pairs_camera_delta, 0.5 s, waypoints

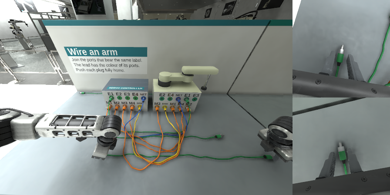R 564 253 436, 45 73 52, -1 58 -81, 29. L -211 247 442, -45 72 53, 1 -59 81, 28. Base. Head 3 36. Camera 498, 0 -81 -59

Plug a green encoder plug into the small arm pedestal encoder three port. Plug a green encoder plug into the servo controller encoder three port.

R: position x=+0 y=+17 z=+12 rotation rx=+0.0 ry=+0.5 rz=+0.2 | L: position x=+1 y=+16 z=+13 rotation rx=+0.0 ry=-0.3 rz=-0.2 | base forward=+0 left=+0 turn_left=+0.0
